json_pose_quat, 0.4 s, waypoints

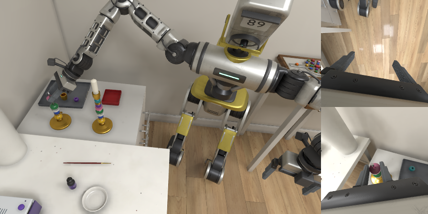R 366 -657 172, 60 -47 -65, -61 -79 0, 30. L 373 265 218, 0 0 -100, 0 100 0, 110. Base. Camera 789 -37 819, -65 -21 -73, -38 92 8
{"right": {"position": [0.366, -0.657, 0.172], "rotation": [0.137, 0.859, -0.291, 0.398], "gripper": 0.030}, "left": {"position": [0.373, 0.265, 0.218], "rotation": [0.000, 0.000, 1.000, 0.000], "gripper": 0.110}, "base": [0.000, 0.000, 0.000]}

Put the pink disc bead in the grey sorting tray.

{"right": {"position": [0.359, -0.659, 0.225], "rotation": [0.135, 0.858, -0.293, 0.400], "gripper": 0.020}, "left": {"position": [0.373, 0.266, 0.218]}}
